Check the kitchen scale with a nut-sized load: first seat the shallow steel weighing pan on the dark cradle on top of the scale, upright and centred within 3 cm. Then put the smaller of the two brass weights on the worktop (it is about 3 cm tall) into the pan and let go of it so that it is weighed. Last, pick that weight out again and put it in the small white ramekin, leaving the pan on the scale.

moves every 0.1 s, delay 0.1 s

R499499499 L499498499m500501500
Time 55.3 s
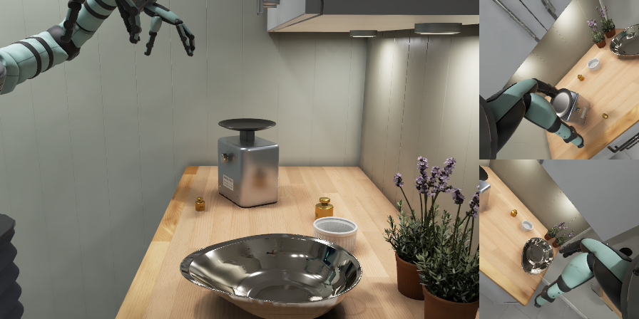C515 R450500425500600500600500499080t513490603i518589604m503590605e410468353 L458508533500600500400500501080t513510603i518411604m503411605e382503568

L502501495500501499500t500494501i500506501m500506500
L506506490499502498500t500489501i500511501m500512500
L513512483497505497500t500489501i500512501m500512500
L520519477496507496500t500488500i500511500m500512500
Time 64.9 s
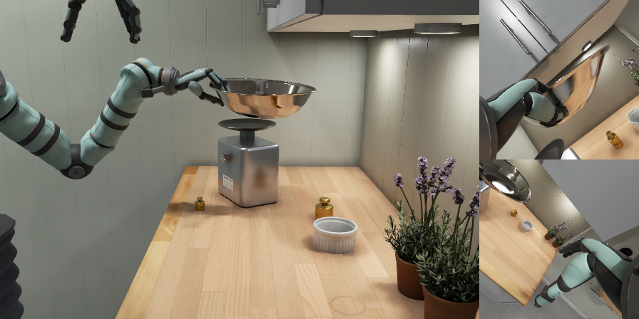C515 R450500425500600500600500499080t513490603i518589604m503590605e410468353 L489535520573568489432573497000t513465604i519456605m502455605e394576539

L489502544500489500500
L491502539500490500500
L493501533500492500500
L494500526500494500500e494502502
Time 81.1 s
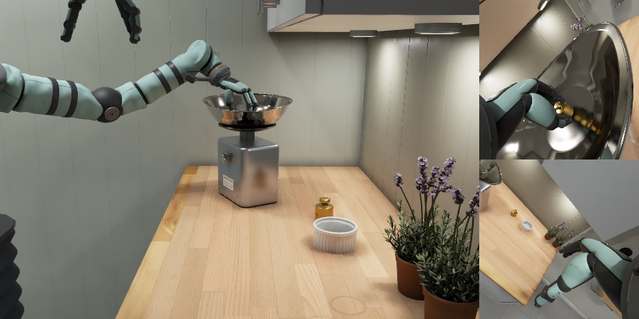C515 R450500426500600500600500499080t513490603i518589604m503590605e410468353 L501551558519598491413521546025t512479605i518441605m504442605e413541548

Li500497500
hold
hold
L499497499
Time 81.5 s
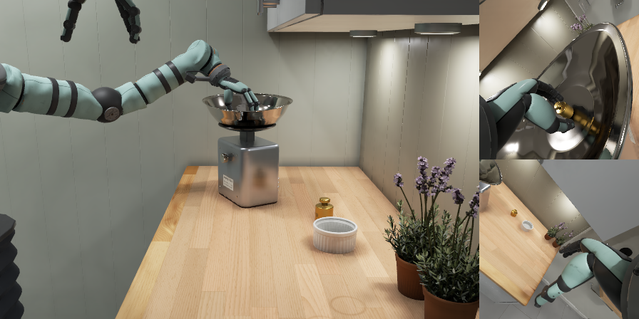C515 R450500425500600500600500499080t513490603i518589604m503590605e410468353 L501551558519598491413521546039t512486605i518434605m503435605e413541548

L498492499
L497486499
L497480499
L496478499t501500500
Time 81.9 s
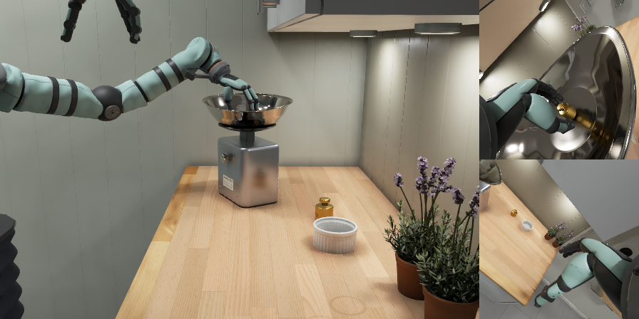C515 R450500426500600500600500499080t513490603i518589604m503590605e410468353 L501548558519598491413521545039t512487605i518434605m503435605e414540549

L497481500
L497486500
L498491499
hold
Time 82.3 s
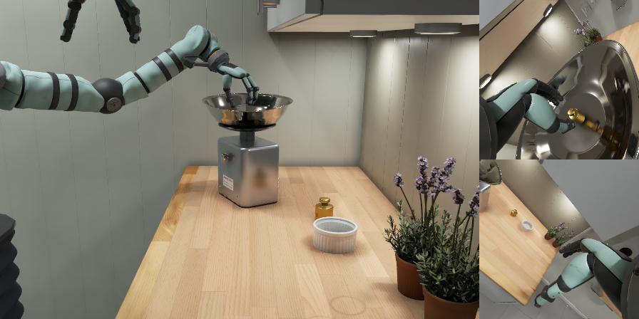C515 R450500425500600500600500499080t513490603i518589604m503590605e410468353 L500541559519598491413521546040t513487605i518434605m503435605e414535549

hold
L499505498
L499511497
L499515497
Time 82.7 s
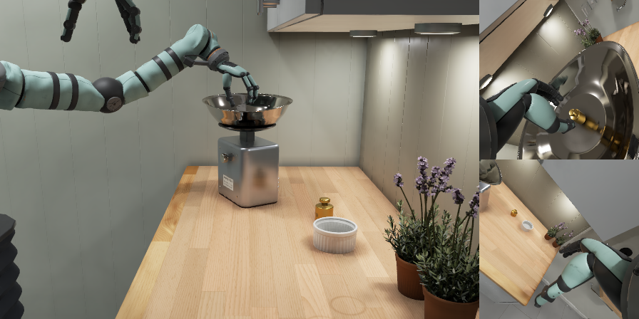C515 R450500426500600500600500499080t513490603i518589604m503590605e410468353 L500541558519598491413521546040t513487605i518434605m503435605e414536549

L500516497
L500514498
L500510498
L499505498
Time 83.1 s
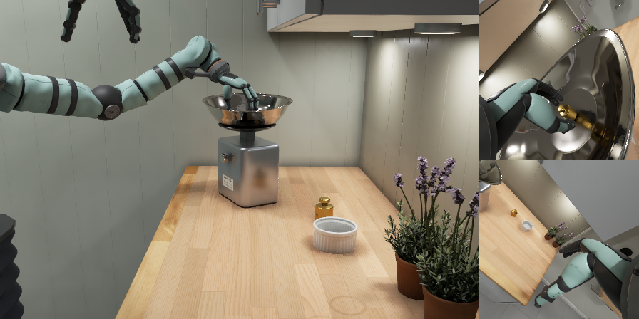C515 R450500426500600500600500499080t513490603i518589604m503590605e410468353 L501548558519598491413521546040t513487605i518434605m503435605e413540549

hold
hold
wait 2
Lt500495500i500505500m500505500
hold
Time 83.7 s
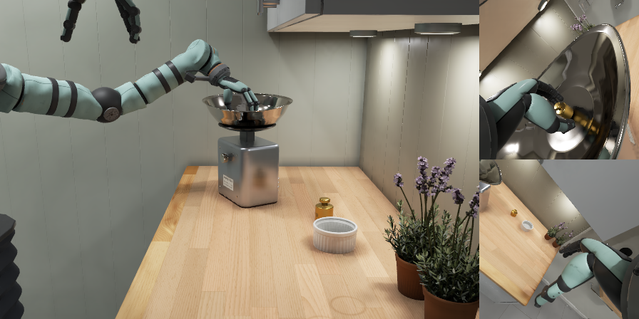C515 R450500425500600500600500499080t513490603i518589604m503590605e410468353 L501550558519598491413521546039t513487605i518434605m503435605e413541549

Lt500495500i500505500m500505500
Lt500495500i500505500m500505500
Lt500496500i500505500m500505500
Lt500496500i500505500m500505500
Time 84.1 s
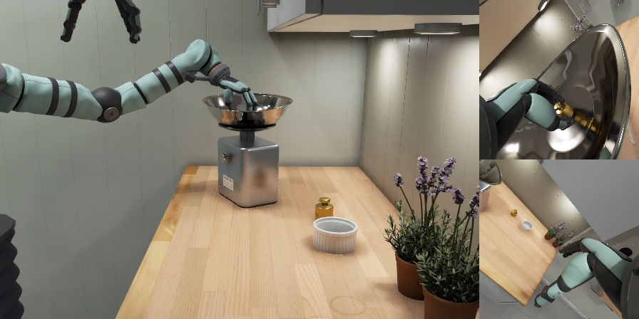C515 R450500426500600500600500499080t513490603i518589604m503590605e410468353 L501550558519598491413521546027t513481605i518441605m504441605e413541549

Lt500495500i500505500m500505500
Lt500495500i500505500m500505500
Lt500499500i500501500m500501500
Lt500493498i499504499m500502499
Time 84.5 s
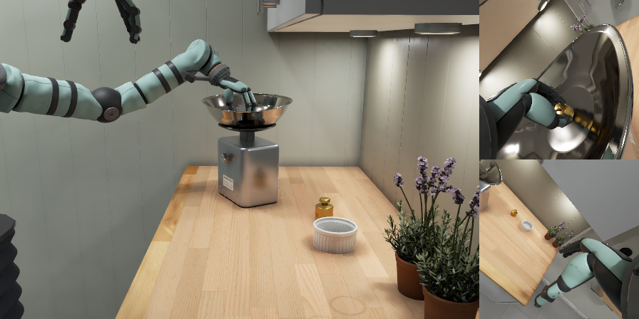C515 R450500425500600500600500499080t513490603i518589604m503590605e410468353 L501550558519598491413521546020t513478605i518445606m503446606e413541549

Lt501486496i499508497m500503498
Lt501483494i499510496m500505497
hold
Lt501484495i500511497m500506498
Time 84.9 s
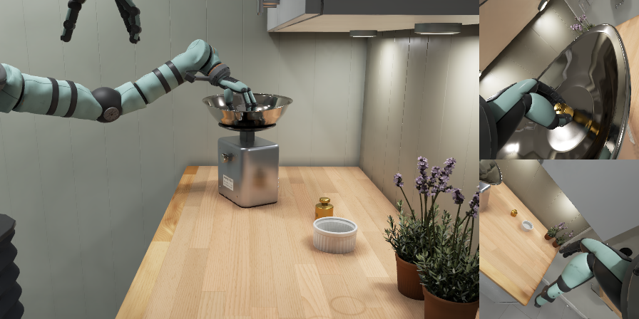C515 R450500426500600500600500499080t513490603i518589604m503590605e410468353 L501550558519598491413521546018t513476604i517446605m503446605e413541549

hold
hold
hold
L498490497
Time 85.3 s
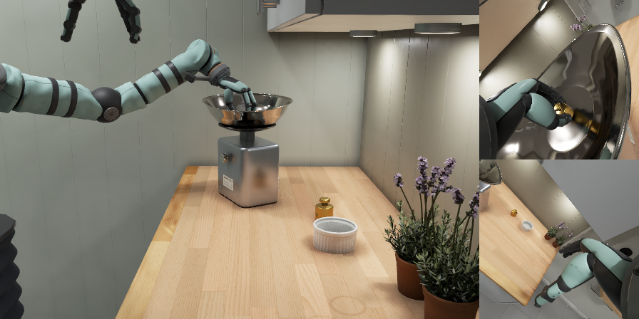C515 R450500425500600500600500499080t513490603i518589604m503590605e410468353 L501550558519598491413521546017t513476604i518446605m503446605e413541549

L498482494
L498477485t501486496i499509497
L496475474t501489497i499508498m501504499e505500495
L495472464t501487497
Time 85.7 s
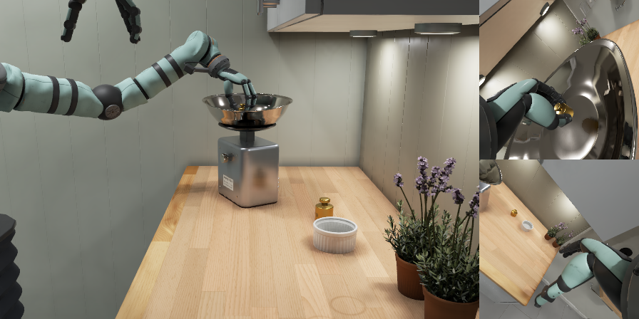C515 R450500426500600500600500499080t513490603i518589604m503590605e410468353 L501543553519598491413521546017t513477604i518446605m503446605e414539549

L496472458t501485496i499510497m501505499
L495472456t501483495i499511496m500506498
L494473455
L494478454499498500500
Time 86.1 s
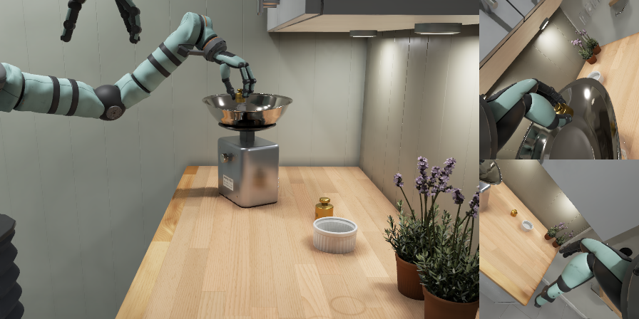C515 R450500425500600500600500499080t513490603i518589604m503590605e410468353 L499531533519598491413521545017t513477604i518447605m503446605e416539546

L493482452499495500500t502483495i499510497
L492487450499492500500e508502490
L493492448500490500500e510503486
L500497449500487500500
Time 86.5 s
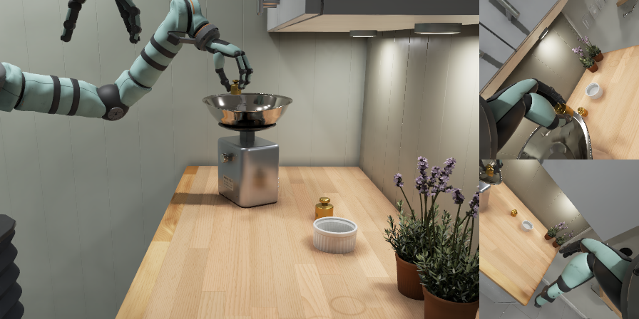C515 R450500426500600500600500499080t513490603i518589604m503590605e410468353 L497526515519598493409521537017t513477604i518446605m503446605e418539544

L509501451499484500500
L520505456499484500500
L529508461500485499500
L535510466500487499500
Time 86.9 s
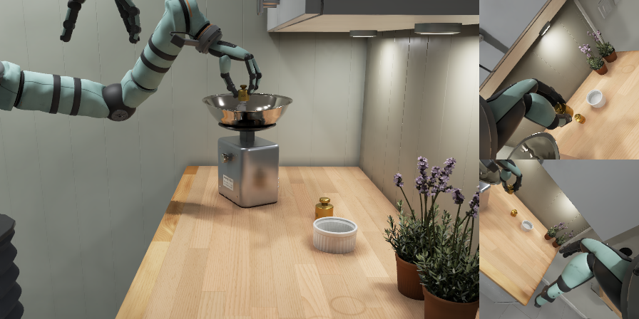C515 R450500425500600500600500499080t513490603i518589604m503590605e410468353 L503528495520598497403520515017t513476604i518446605m503446605e425538534

L536511471500488499500
L533510475500490499500
L527509479500492499500
L519506486500495499500
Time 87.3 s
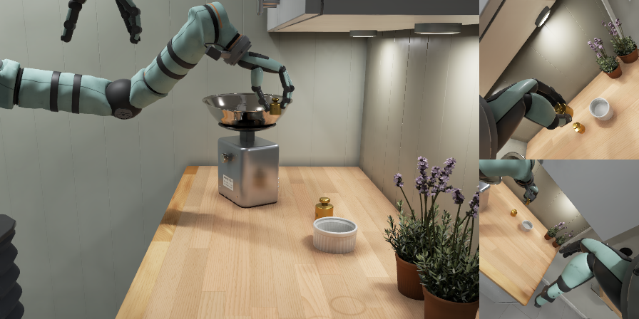C515 R450500425500600500600500499080t513490603i518589604m503590605e410468353 L519533482520598501402520498017t513476604i518446605m503446605e433534518

L512503492500497499500
L505501497
hold
L499499501500500499500
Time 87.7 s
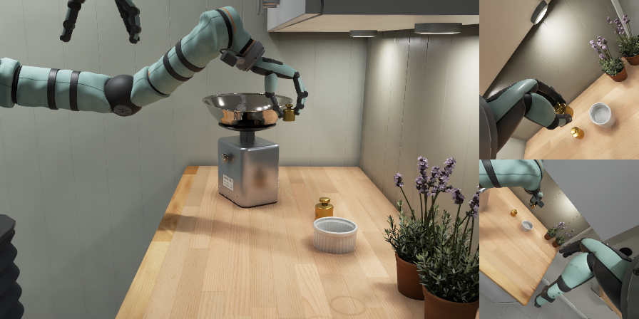C515 R450500425500600500600500499080t513490603i518589604m503590605e410467353 L524535479520598501402520494017t513476604i518446605m503446605e435531511

hold
hold
R499503499e500503500 L499502500e501505496
R500509499e500507500 L499508499e503514494
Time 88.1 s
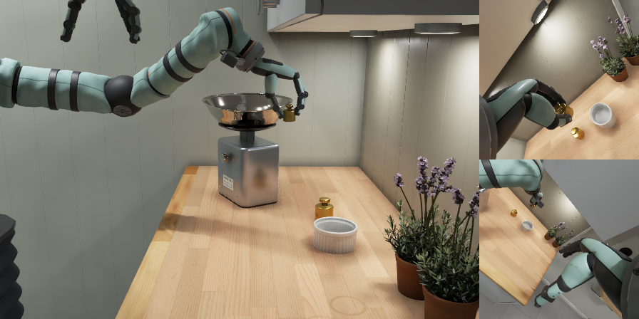C515 R450500425500600500600500499080t513490603i518589604m503590605e410468353 L524535479521598501402521494017t513476604i518446605m503446605e435531511

R500515500e501513500 L499515499e504522495
R500520500e502518500 L499521500e505527496
R500524500e504520499 L500526500500500501500e504531496
R500522500500500501500e504520499 L500522500e505529497
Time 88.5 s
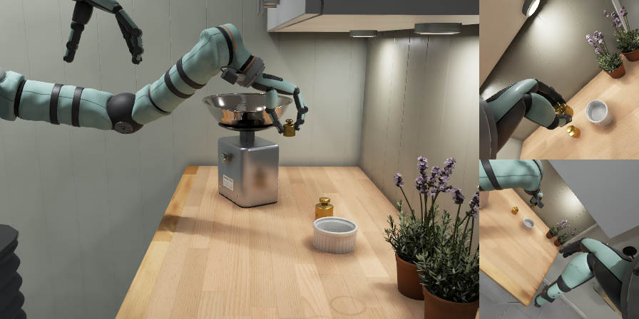C515 R450509425500600500600500499080t513490603i518589604m503590605e411472353 L524544479521598501402521494017t513476604i518446605m503446605e436541509

R499520500e504520500 L498519500e506528498
R498519500e505521499 L498519500e506528498
R498518500e505521499 L498518500e506527497
R498519500e506521499 L498518499e506527497
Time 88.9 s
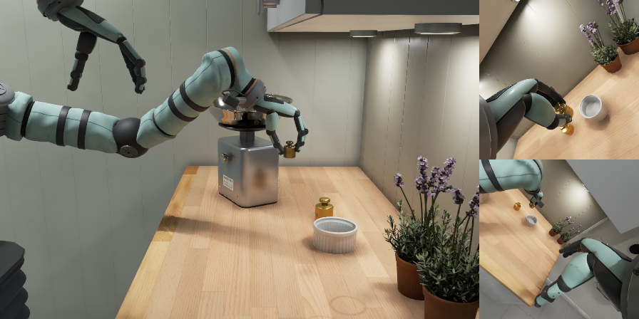C515 R451519425499600500600501499080t513490603i518589604m503590605e412481352 L525555479520598501402520494017t513476604i518446605m503446605e438554509

R499519500e506521499 L499518499e506527497
R499519499e506521499 L499518500e507527497
R499518499e506521499 L499518500e507527497
R498518500e506521500 L498518500e507528497
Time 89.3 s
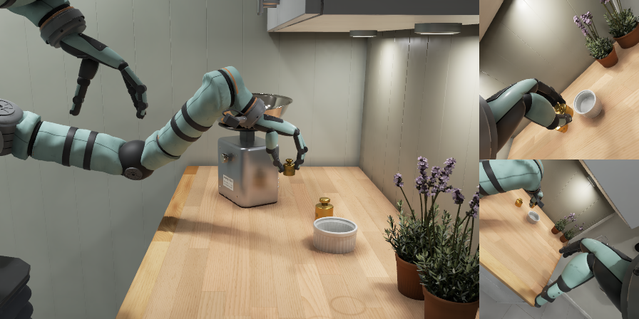C515 R451529425499600500600501499080t513490603i518589604m503590605e415493352 L525565479520598501402520494017t513476604i518446605m503446605e441570507

R498518500e506521500 L498517500e507528496
R498518500e506521500 L498516500e508528495
R497517500e506521500 L498515500e508528493
R497514500e505520500 L497513500e509527491
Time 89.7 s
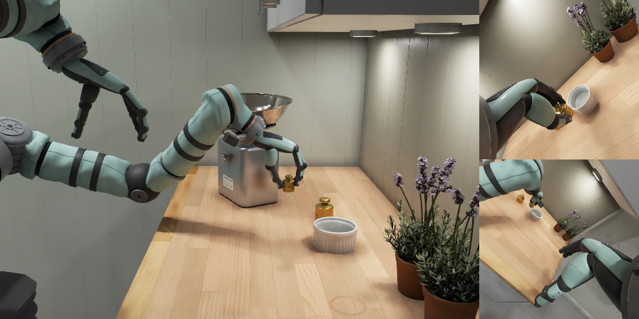C515 R451537425499600500600501499080t513490603i518589604m503590605e416499351 L525572479520598501402520494017t513476604i518446605m503446605e444580506

R497508500500500499500e503517501 L497507500501500499500e509523490
R496501500 L497499499e506512490
hold
hold
